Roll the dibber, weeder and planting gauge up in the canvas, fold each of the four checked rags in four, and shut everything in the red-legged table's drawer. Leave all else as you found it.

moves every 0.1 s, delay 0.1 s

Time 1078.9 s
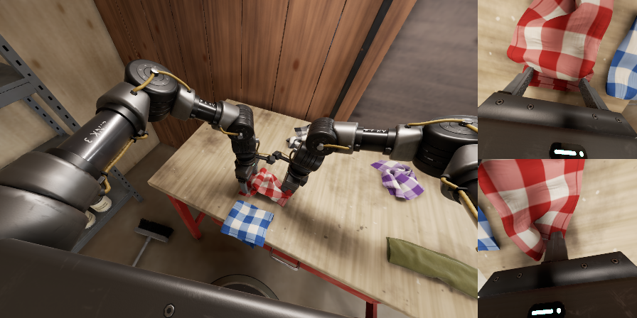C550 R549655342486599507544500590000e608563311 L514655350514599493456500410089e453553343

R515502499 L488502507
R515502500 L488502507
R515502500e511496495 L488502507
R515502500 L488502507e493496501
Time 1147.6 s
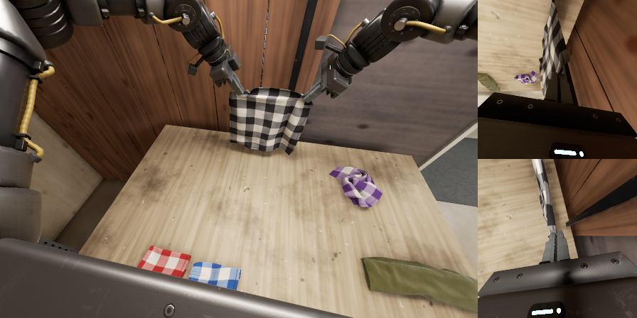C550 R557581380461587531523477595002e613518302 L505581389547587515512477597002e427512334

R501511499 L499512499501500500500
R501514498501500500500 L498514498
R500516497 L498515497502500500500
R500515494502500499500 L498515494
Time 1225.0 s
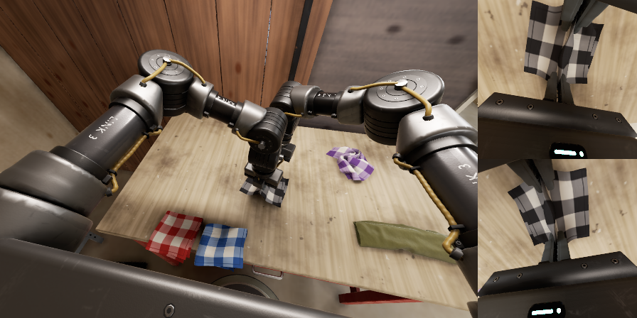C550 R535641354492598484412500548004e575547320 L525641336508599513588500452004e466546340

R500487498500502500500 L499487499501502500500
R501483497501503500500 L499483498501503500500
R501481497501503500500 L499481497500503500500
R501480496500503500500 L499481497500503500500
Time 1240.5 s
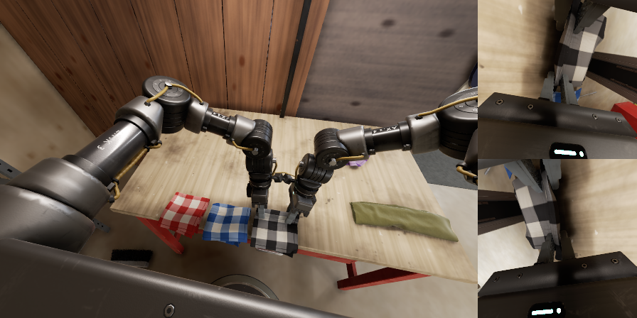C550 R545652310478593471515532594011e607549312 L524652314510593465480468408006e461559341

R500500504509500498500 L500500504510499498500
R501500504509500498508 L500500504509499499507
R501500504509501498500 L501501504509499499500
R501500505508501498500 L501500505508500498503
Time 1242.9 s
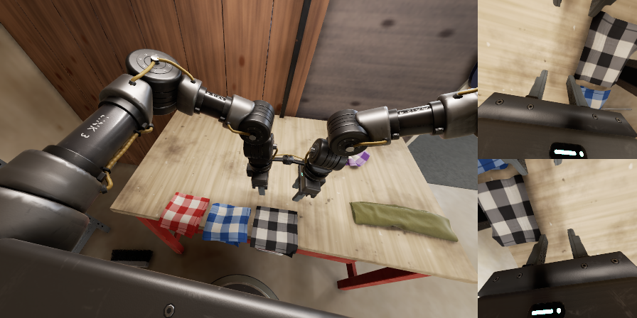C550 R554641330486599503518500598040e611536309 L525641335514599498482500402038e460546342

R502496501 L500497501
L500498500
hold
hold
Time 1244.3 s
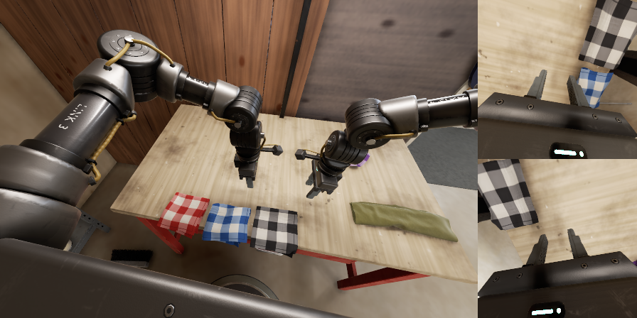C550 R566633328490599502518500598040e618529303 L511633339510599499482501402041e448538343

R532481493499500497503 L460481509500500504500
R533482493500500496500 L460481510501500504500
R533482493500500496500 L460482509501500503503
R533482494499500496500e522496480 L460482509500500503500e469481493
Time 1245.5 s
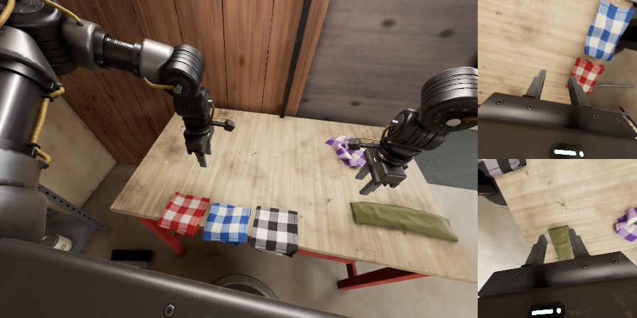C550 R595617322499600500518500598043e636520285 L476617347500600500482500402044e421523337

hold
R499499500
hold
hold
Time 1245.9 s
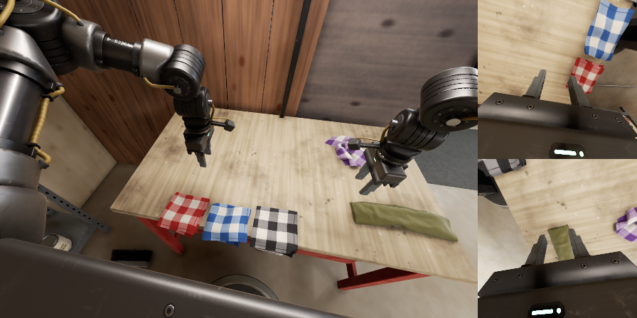C550 R595617322500600500518500598043e635520285 L476617347500600500482500402044e421523337

hold
R500499500
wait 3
B500500497
B500500489
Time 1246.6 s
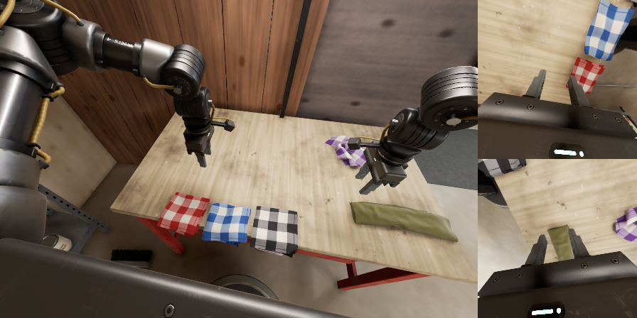C550 R595617322500600500518500598043e636520285 L476617347500600500482500402044e421523338

B500500477
B500500465
B500500455
R502500499 L502500500 B500500446
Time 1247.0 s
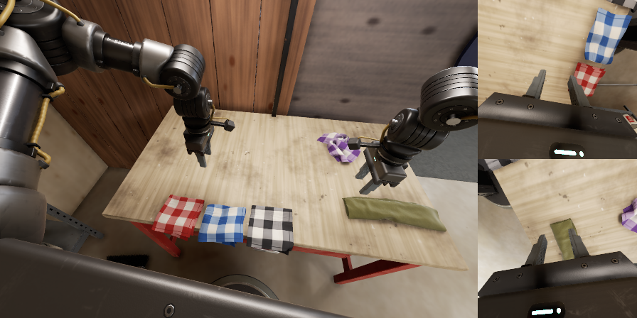C550 R595617322500600500518500598043e637520282 L476617347500600500482500402044e423523339

R501500499 L502500500 B500500438
B500500432
R500500499500501500500 B500500426
B500500423
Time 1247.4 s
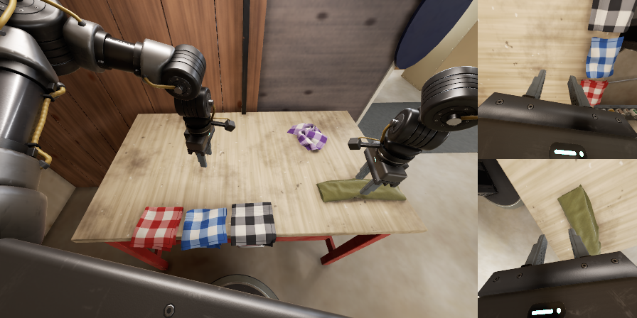C550 R595617322500600500518500598043e638520281 L477617347500600500482500402044e425524340

R501500499 B500500422
B500500424
B500500427
B500500430
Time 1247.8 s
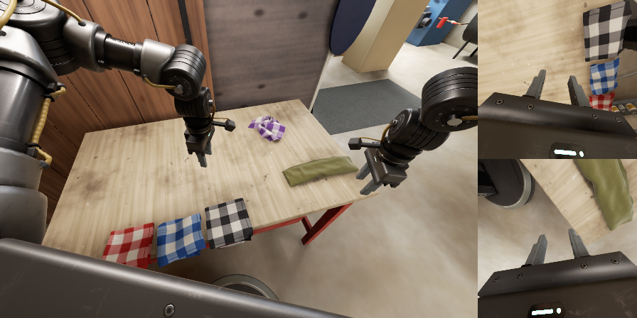C550 R595617322499600500519500598043e637520281 L476617347500600500482500402044e424524340

B500500438
B500500444
B500500454
B500500465
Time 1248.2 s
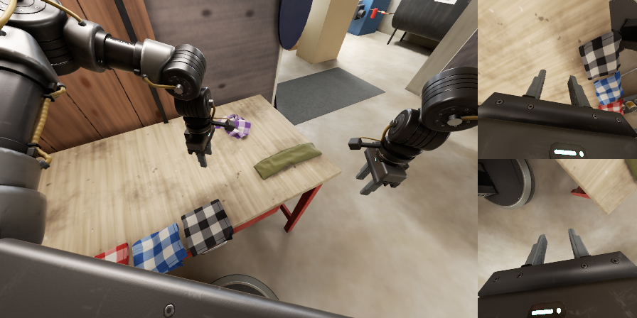C550 R595617322499600500519500598043e636520283 L476617347500600500482500402044e423524339

R498499500 L498500500 B500500476
R498499501 B500500488
R497500501500499499500 L497500500 B504500497
R498500501 B514500501
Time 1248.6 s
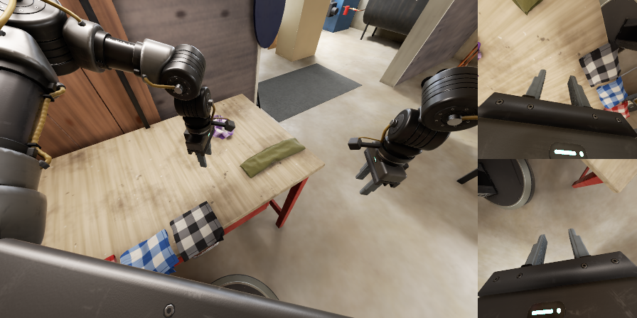C550 R595617322499600500519500598043e635520286 L476617347500600500482500402044e421524338

B528500501
B542500500
B552500500
B559500499
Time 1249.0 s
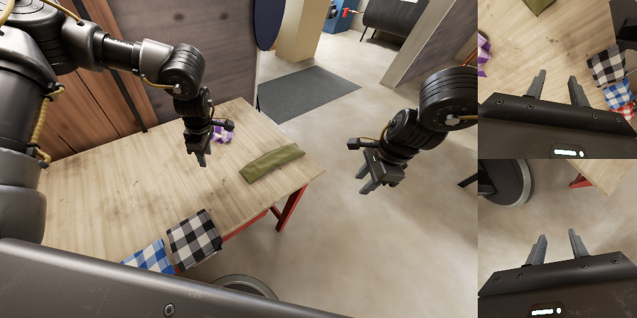C550 R595616323500600500518500598043e636520290 L476616347500600500482500402044e421524342

B560500499
B559500499
B553500499
L500499498 B546500500
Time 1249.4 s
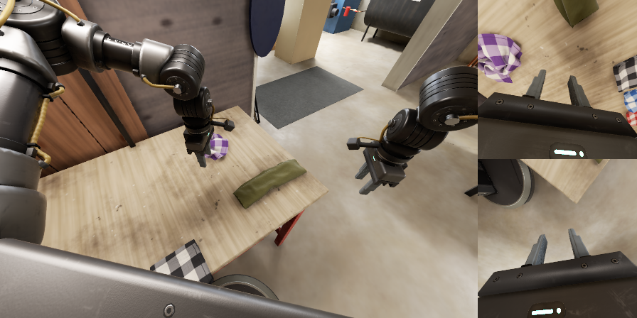C550 R595617322500600500518500598043e636520288 L476617347500600500482500402044e421523340

B535500500
B522500500
B509500501
B503500509
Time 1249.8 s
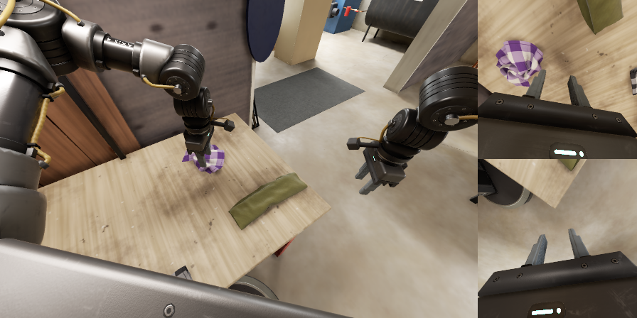C550 R594617322500600499518501598043e635520284 L476617346500600499482499402044e420523336

B504500522
B507500537
R498501504 B510500550
R498501504 L497502503 B512501560
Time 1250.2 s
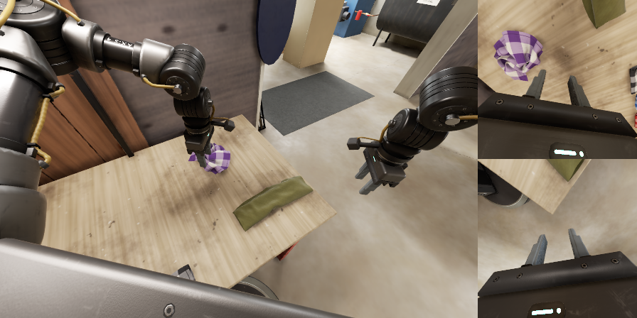C550 R594617323500600500518500598043e633520290 L476617347500600500482500402044e418524337

R498500501500500500500 B514501568
R498499499 B515501571
B515501571
B514501569
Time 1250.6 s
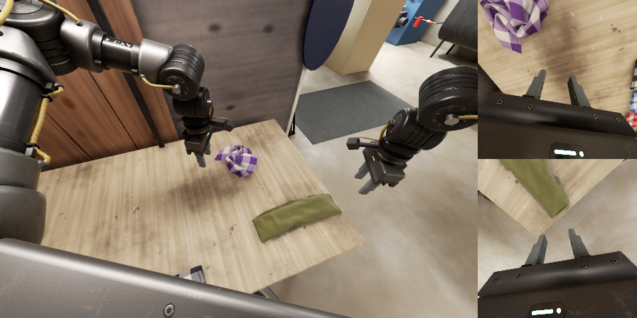C550 R594617323500600500518500598043e633520290 L476617347500600500482500402044e417524336

B513501565
B512501557
B510501546
B507500532
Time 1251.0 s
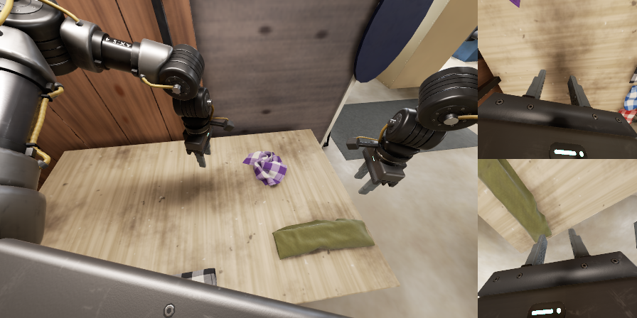C550 R594617323500600500518500598043e634520288 L476617347500600500482500402044e419523336

R502500498 L502500499 B503500517
hold
L503499499
R501499499
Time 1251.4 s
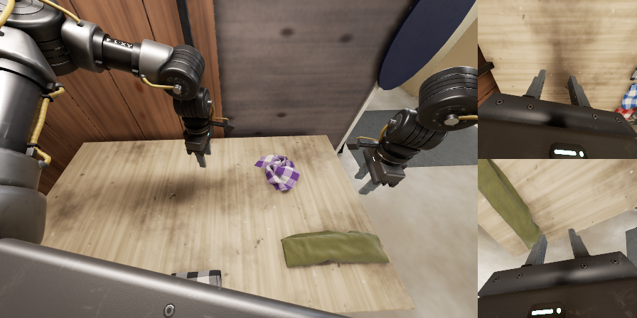C550 R594617323500600500518500598043e635520285 L476617347500600500482500402044e421524337

hold
hold
L499500500
hold
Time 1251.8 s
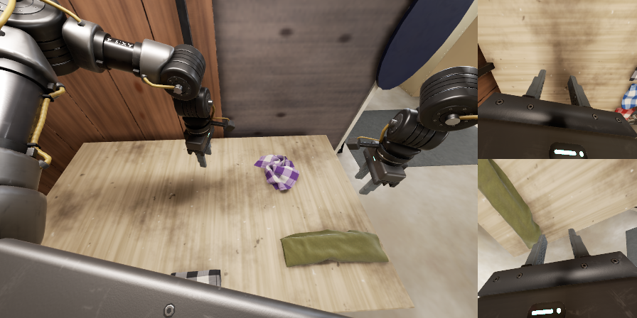C550 R595617322500600500518500598043e635520285 L476617347500600500482500402044e421524337

hold
hold
hold
R497501503500498500500 L503501501
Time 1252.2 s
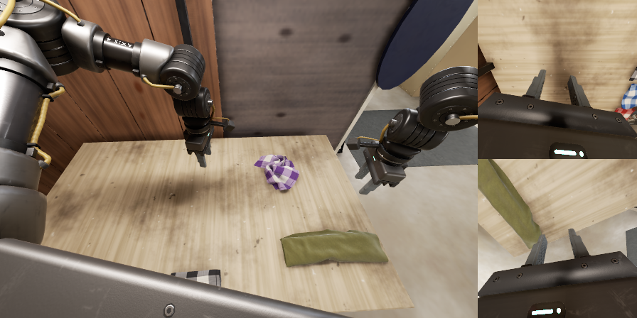C550 R595617323500600500518500598043e635520285 L476617347500600500482500402044e421524337

R495502507500496501500 L507502503
R491504514500493501500 L514504505500499499500
R487505521500490501500 L520505508500499498500
R482507527500486502500 L525507510500499498500
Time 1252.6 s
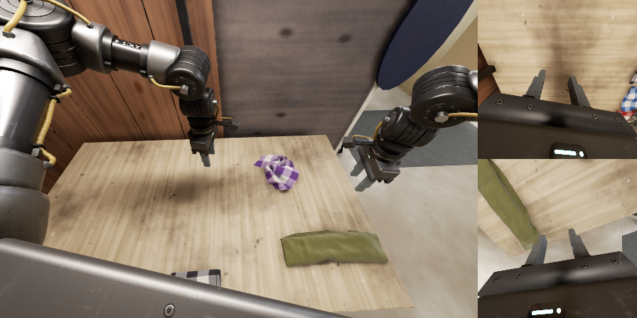C550 R591618328499600500509500600043e631521290 L481618349501600500483500402044e425525339

R480508530501484503500 L528508511500499497500
R479509531501483503500 L530509511500499497500
R479508532501483502500 L532508511501499497500
R479508532501483502500 L532508511501499498500
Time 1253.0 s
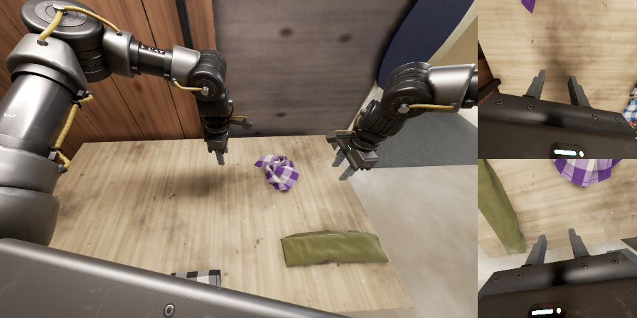C550 R583622340495600499485500599043e622524299 L493622353505600500484501401044e435529341

R479508532501483503500e472505520 L531508512500499497500
R479509531501483503500 L530508512500499497500
R479508532502483502500 L531508512501499497500e526508501
R478508532502483502500 L531508511501499497500e527508500
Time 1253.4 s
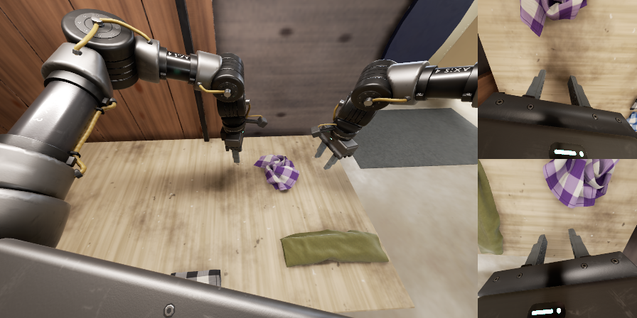C550 R574625354492600499461498592043e610527307 L506625358508600500485501401044e446533342

R479508531502484503500 L531508511500499497500e527508499
R479508532502484503500e471516515 L531508511500499497500
R480508531502484502500e471519514 L530508512
R482508528502485502500 L527508510500499498500
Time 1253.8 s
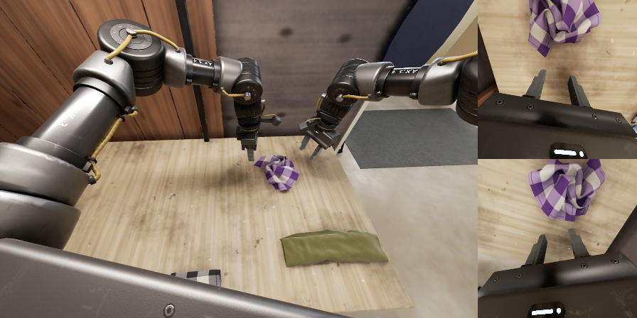C550 R565628367488599499441494581043e597533314 L519629363512599500487502401044e458537341

R484507524502487502500 L523506509501499498500
R488504517502491501500 L516504506501499498500
R492502510502495501500 L510502503
L505501501
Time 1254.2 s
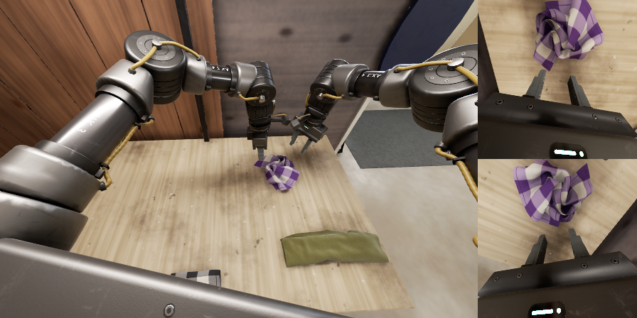C550 R560631374486599499430491571043e587538317 L526631366514599501488502401044e465540340

R500500501500499500500
L501500500
hold
hold
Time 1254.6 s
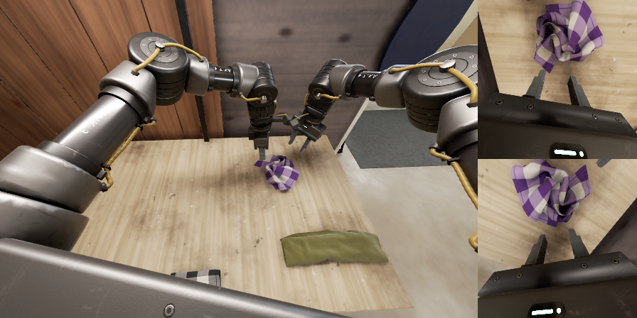C550 R560631375486599499430491570043e586538317 L527631366514599501488503401044e465540340

hold
hold
R501501499
hold
hold
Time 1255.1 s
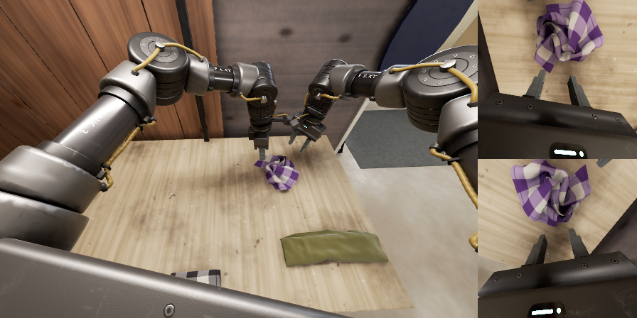C550 R560631375486599499430491570043e587538317 L527631366514599501488503401044e465540340

hold
R501501499500502500500 L500500497500502500500
R501502499500503500500 L500500494501504501500
R501504498499506500500 L501500489503507502500
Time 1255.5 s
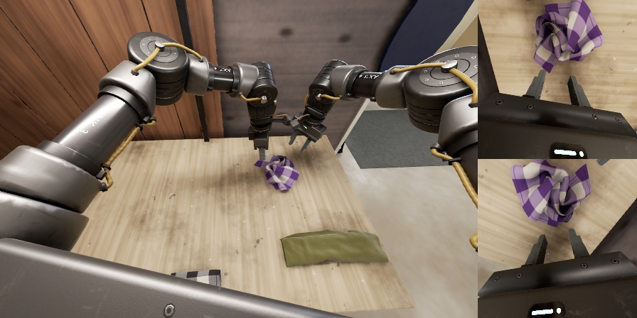C550 R560631374486599499431491572043e587538317 L527631365514599501485503401044e465540340

R501505497498508500500 L502500485504510502500
R502506496498511501500 L502501481505514503500
R502507496498512501500 L502501478505516504500
R503509496498513500500 L502501476505517504500
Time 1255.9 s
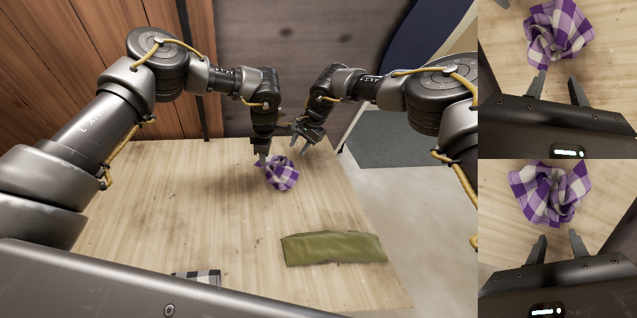C550 R561634373485599499442493581043e589541317 L528631358510599505468508406044e466537339

R502509496498513500497 L503501477505517504500
R502508496498513500500 L502501477505517505500
R502508496497513500500 L503502477505517505500e516490493
R502509496497512500500 L504502477505517505500
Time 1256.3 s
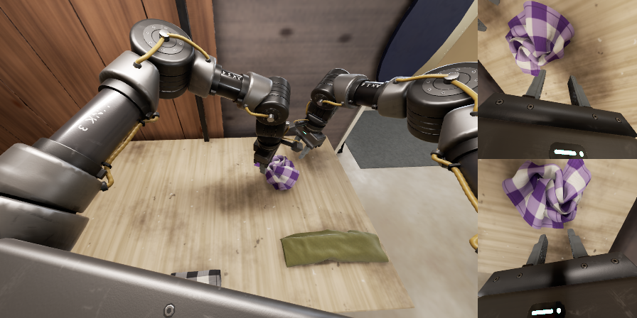C550 R562638371485599498458496591040e591544317 L529632348506599511445512417044e471534337

R501510496498511500500 L507503478505517506500
R500510496498509501500 L509505481504516507500
R499511497498507501500 L513506483504516507500
R500511498499506500500 L515507485504516507500
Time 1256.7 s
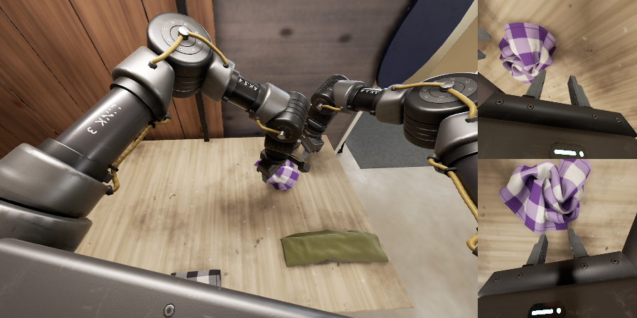C550 R562642370484599497471498596040e592548317 L532634340500599516426511434044e481533333

R498512497499505500500 L516508485504516507500
R498512497499504500500 L516509486504516507500e530508484
R498511498500504501500 L517509486503516507500e528513485
R498510498500504501500 L515508487503514507500e527512484
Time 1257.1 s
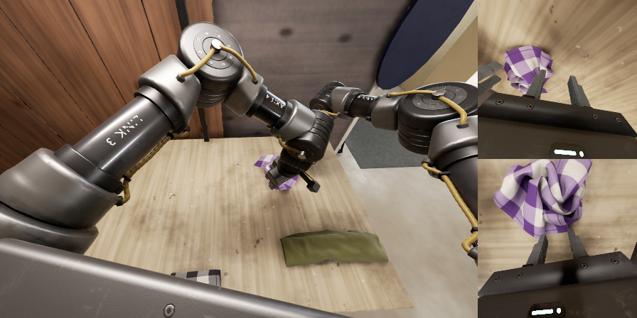C550 R561647369483599497477499597040e592552317 L539637335494597522412506453044e493536327

R499509498499504500500 L513506489502512506500e522510486
R499506499 L510504492502508504500e513512492
R499503499500501500500 L506503495501505503500e505514498
R499502500 Le502511500
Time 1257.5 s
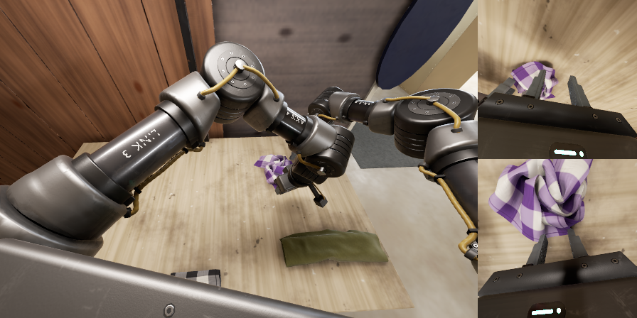C550 R561649369483599497481500598040e592554317 L543639331491596526406501465044e499540323

hold
hold
hold
R500500500
R500502500
